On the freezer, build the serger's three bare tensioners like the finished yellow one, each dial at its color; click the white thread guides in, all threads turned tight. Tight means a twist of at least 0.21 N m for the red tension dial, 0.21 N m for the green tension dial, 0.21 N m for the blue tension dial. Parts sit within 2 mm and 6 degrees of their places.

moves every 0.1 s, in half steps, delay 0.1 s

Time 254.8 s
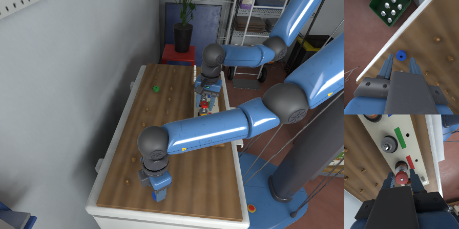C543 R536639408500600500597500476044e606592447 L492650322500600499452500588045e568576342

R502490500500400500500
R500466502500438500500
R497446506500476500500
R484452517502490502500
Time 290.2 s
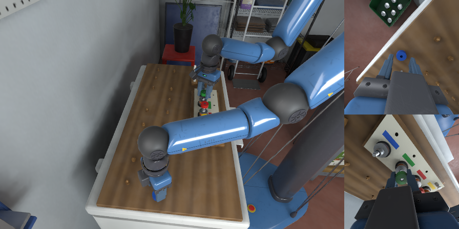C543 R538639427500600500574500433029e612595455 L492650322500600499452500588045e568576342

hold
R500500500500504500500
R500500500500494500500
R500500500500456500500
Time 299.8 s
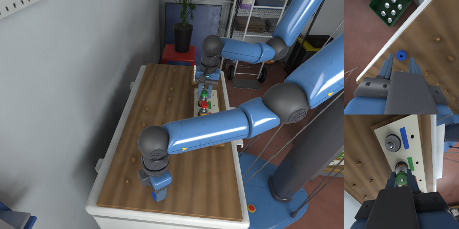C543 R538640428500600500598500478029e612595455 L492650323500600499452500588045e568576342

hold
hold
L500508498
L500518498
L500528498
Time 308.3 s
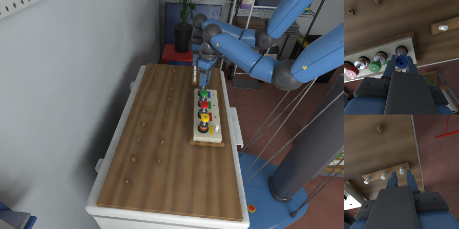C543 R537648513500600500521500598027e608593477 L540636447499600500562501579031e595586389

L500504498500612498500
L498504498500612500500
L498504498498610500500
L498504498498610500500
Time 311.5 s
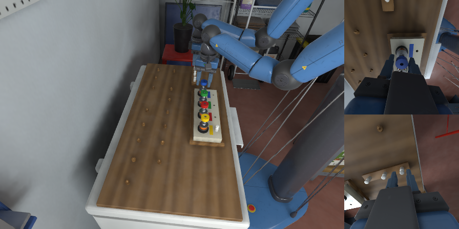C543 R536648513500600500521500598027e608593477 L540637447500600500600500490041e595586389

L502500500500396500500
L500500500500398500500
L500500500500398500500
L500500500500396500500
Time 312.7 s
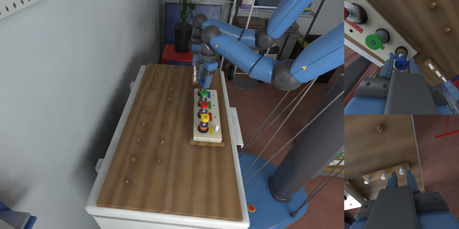C543 R536648513500600500521500598027e608593477 L540638447500600500445500583041e595586389

L500500500500398500500
L500500500500404500500
L500500500500440500500
hold
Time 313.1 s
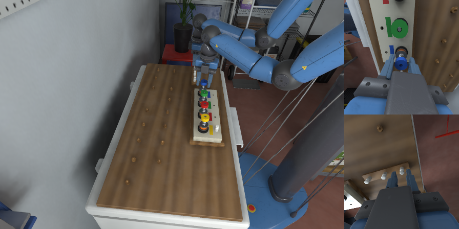C543 R536648513500600500521500598027e608593477 L540638447500600500402500522041e594586389

hold
L500498500500500500480
hold
hold
hold
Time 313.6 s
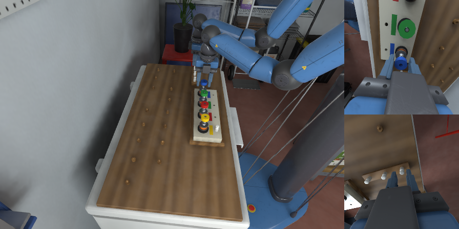C543 R536648513500600500521500598027e608593477 L540638447500600500401500513041e594586389

hold
hold
hold
hold
L500500500500544502500
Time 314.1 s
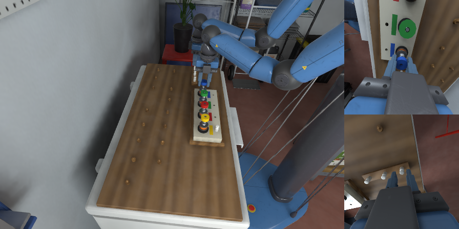C543 R537648513500600500521500598027e608593477 L540638447500600500401500513029e594586389

L500500500500586502500
L500500500500602500500
L500500500500604500500
L500500500500604500500
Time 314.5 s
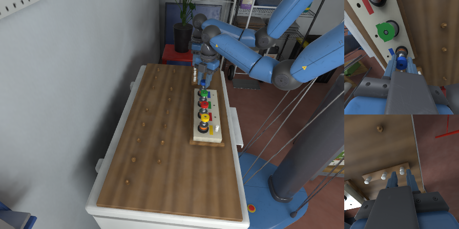C543 R536648513500600500521500598027e608593477 L540638447500600500427500568029e595586389

L500500500500602500500
L500500498500602500500
L500500498500604500500
L500500498500604500500
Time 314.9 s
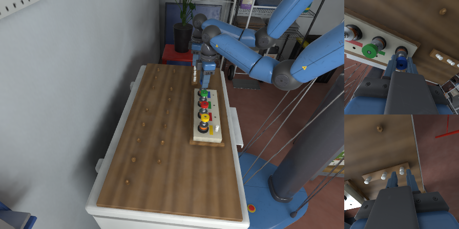C543 R536648513500600500521500598027e608593477 L540638447500600500496500600029e595586389

L500500498500604500500
L500500498500604500500
L500500498500602500500
L500500498498602500500
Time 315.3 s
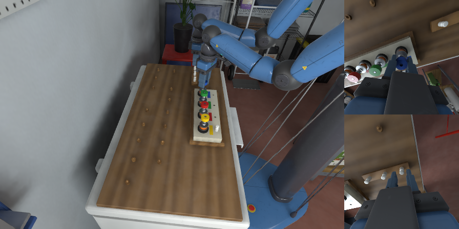C543 R537648513500600500521500598027e608593478 L540638447500600500574500567029e595586389

L500500498498604500500
L500500498500604500500
L500500498498604500500
L500500498498604500500
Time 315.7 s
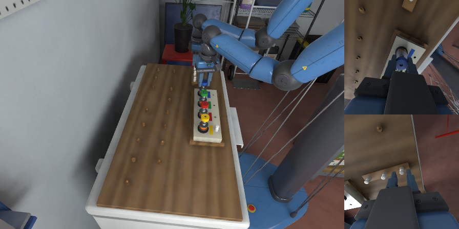C543 R537648513500600500521500598027e608593477 L540638447500600500600500495029e595586389

L500500498500602500500
L498500498500604500500
L498500498498604500500
L498500498498602500500
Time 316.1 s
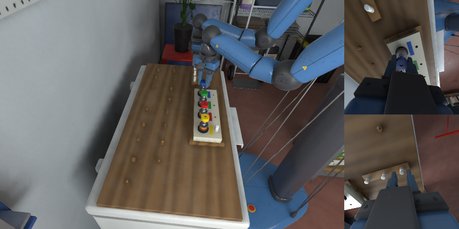C543 R537648513500600500521500598027e608593477 L540638447500600500574500433029e595586389

L498500498500602500500
L498500498500604500500
L498500498498604500500
L498500498498604500500
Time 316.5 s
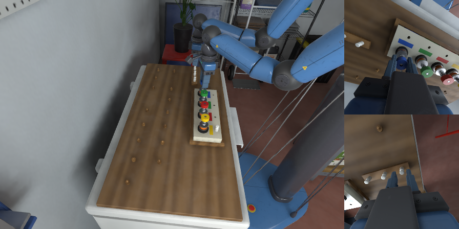C543 R537648513500600500521500598027e608593477 L540638447500600500505500400029e595586389

L498500498498596500512
L498500498500560500500
hold
hold
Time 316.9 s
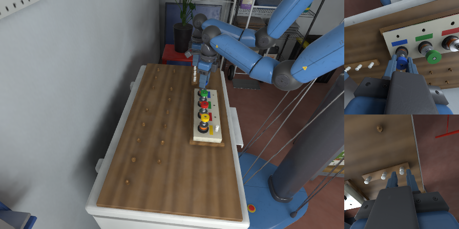C543 R537648513500600500521500598027e608593477 L540638447500600500451500413030e595587389

L500500500
hold
L502500500500494500500
L500500500500458500500
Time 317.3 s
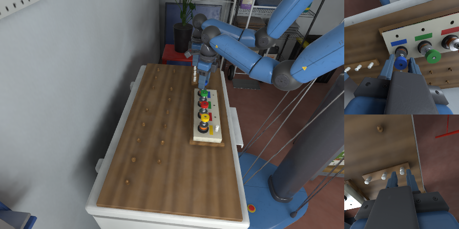C543 R536648513500600500521500598027e608593477 L540638447500600500452500412041e595586389

L500498500500418500500
L500498500500398500500
L500500500500396500500
L500500500498396500500
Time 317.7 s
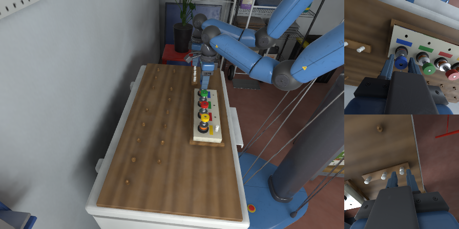C543 R536648513500600500521500598027e608593477 L540638447500600500511500401041e595586389

L502500500498396500500
L502500500500398502500
L500500500500398502500
L500498500500396500500
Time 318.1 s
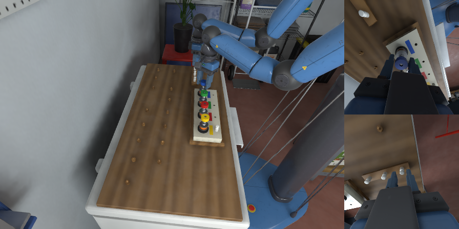C543 R536648513500600500521500598027e608593477 L540638447500600500583500445041e595586389

L500498500500396500500
L500500500500398500500
L500500500500396500500
L500498500500396500500
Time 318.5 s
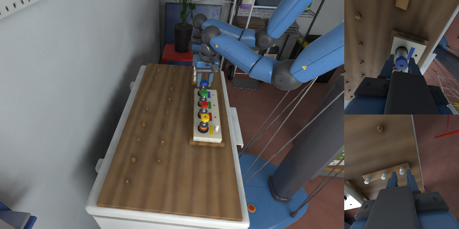C543 R536648513500600500521500598027e608593477 L540638447500600499598500520041e594586389

L500498500500398500500
L500500500500398502500
L500500498500396502500
L502500498502396500500
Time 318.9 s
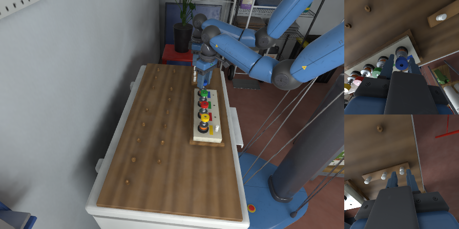C543 R536648513500600500521500598027e608593477 L540638447500600499555501584041e595586389

L500500500502396500500
L500500500500396500500
L500498500500398500500
L500498500500398500500
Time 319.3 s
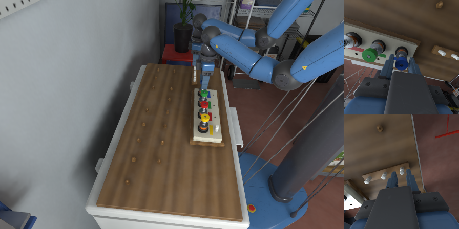C543 R536648513500600500521500598027e608593477 L540638447500600500480500598041e595586389

L500500500500396500500
L502500500500396500500
L502500500500396500500
L500500500500396500500
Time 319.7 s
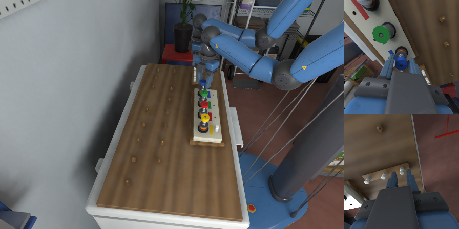C543 R536648513500600500521500598027e608593477 L540638447500600500422500563041e594586389

L500500500500398502500
L500498500500398502500
L500498500500404500500
L500500500500440500500
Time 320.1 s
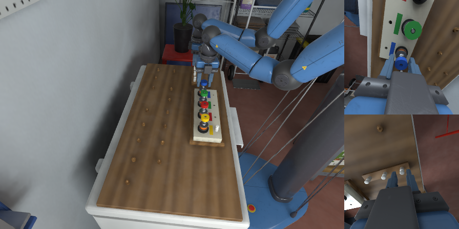C543 R536648513500600500521500598027e608593477 L540638447500600500400500490041e595586389

L500500500500478500500
hold
L500498498500500500480
hold
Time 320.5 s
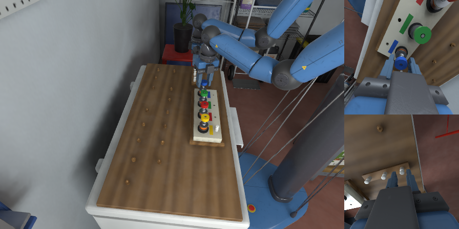C543 R536648513500600500521500598027e608593477 L540638447500600500404500472041e594586389

L502500500
hold
L500500500
hold
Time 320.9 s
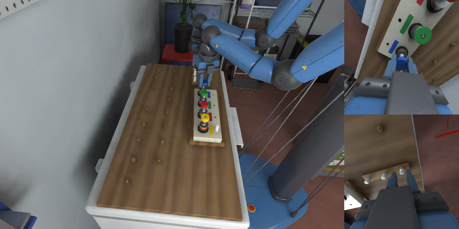C543 R537648513500600500521500598027e608593477 L540638447500600500404500472029e595586389

hold
hold
L500500500500544500500
L500500500500588500500
L500500500500602500500
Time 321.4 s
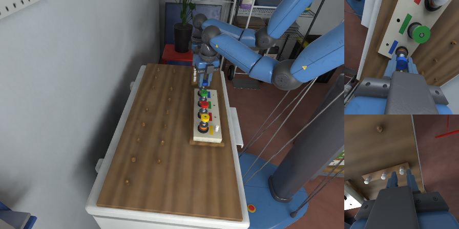C543 R537648513500600500521500598027e608593477 L540638447500600500400500495029e595586389

L500500500500604500500
L500500500500604500500
L500500500500604500500
L500500498500604500500
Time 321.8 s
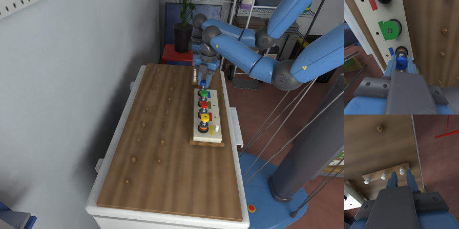C543 R536648513500600500521500598027e608593477 L540638447500600500420500559029e595586389

L500500498500604498500
L500500498500602498500
L500500498500602500500
L500500498498604500500
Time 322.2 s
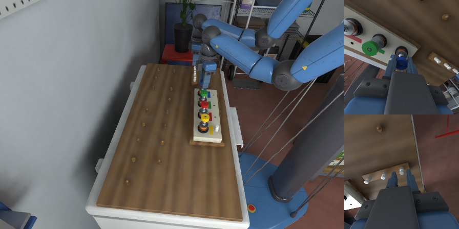C543 R537648513500600500521500598027e608593477 L540638447500600500494500600029e595587389

L500500498498604500500
L500500498500604500500
L500500498498604500500
L500500498498604500500
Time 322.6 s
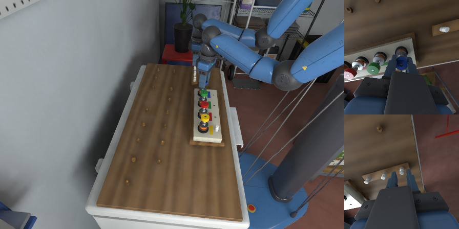C543 R537648513500600500521500598027e608593477 L540638447500600500567500574029e595587389

L500500498498604500500
L500500498498604500500
L500500498498604500500
L500500498498604500500
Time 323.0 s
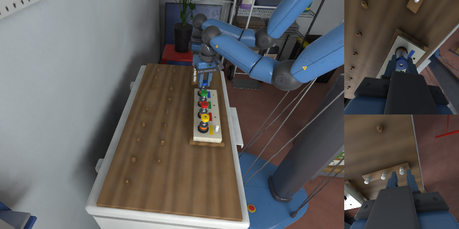C543 R537648513500600500521500598027e608593477 L540638447500600500600500505029e595586389

L498500498498602500500
L498500498498602500500
L498500498500604500500
L498500498500604500500
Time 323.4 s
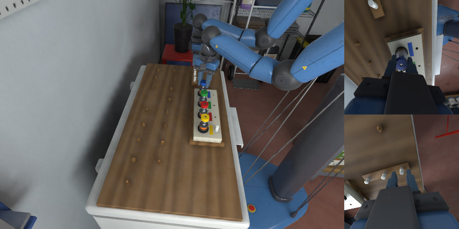C543 R537648513500600500521500598027e608593477 L540638447500600500581500441029e594586389

L498500498500604502500
L498500498500604500500
L498500498500604500500
L498500498500604500500
